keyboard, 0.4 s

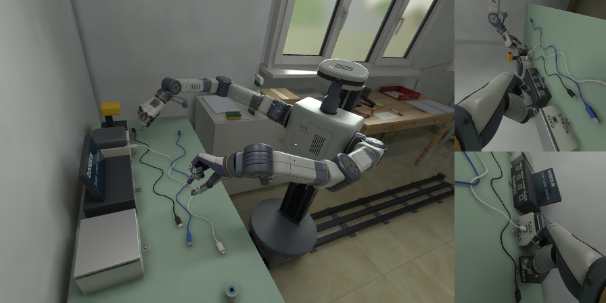R -318 548 903, -46 88 -4, -23 -16 -96, 17, tips 15 24 124, 15 69 126, 6 44 74, -10 40 66, -22 39 59. L -47 469 468, -66 71 -26, 38 0 -93, 17, tips 15 -25 124, 15 -69 125, 6 -44 74, -10 -40 66, -22 -39 59. Base. Camera 638, 7 58 81, 99 -11 0

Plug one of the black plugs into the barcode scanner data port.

R> a12 w29 k3 e14 l8 L> x1
